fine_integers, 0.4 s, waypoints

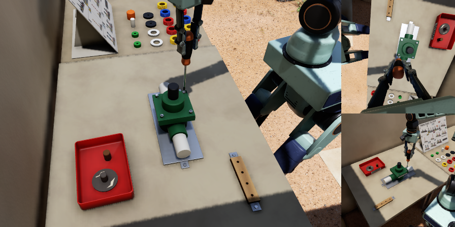R 417 -70 271, -1 0 -100, 97 24 -1, 30. Base. Camera 726 516 717, -27 -62 -74, -92 40 1
41658,-6976,27110,-19294,-24745,109,3011,0,0,0

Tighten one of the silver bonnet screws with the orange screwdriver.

41617,-7146,27169,-11070,-29366,36,0,1,-1,0
